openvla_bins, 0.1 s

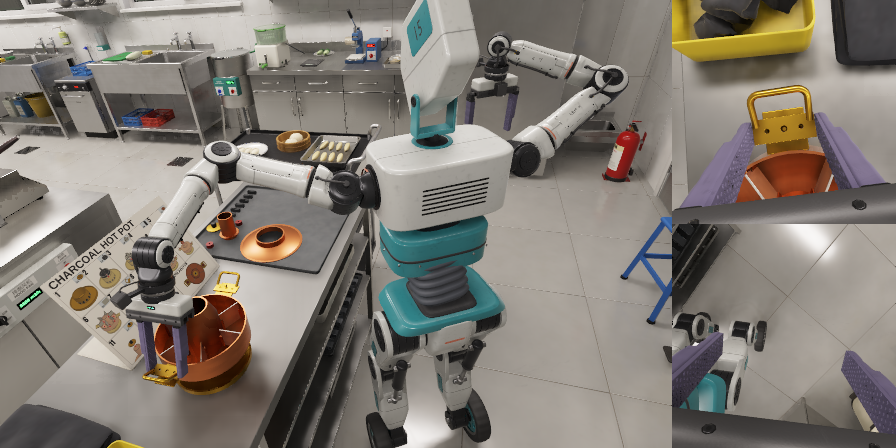R 493 -305 1302, 8 82 57, 97 -20 16, 128. L -362 306 858, -1 97 26, -97 -7 25, 66. Base. Camera 859, -8 -82 -57

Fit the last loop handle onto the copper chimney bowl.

128 128 128 128 128 128 255 128 130 129 128 128 128 111 128 128 128
